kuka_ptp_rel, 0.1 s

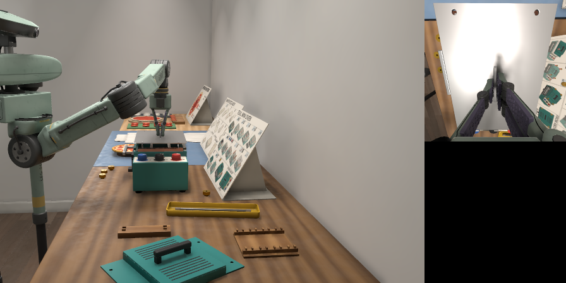R joints -6 116 -76 93 -62 102 -12, 478 413 186, 0 0 -100, 89 45 0, 6. Torso joints 617. Base. Camera 1199 -1028 473, -32 93 -20, 94 33 2

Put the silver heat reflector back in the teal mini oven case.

PTP_REL {A1 0.10, A2 0.01, A3 0.00, A4 0.44, A5 -0.39, A6 -0.15, A7 -0.31}
GRIP(0.4)
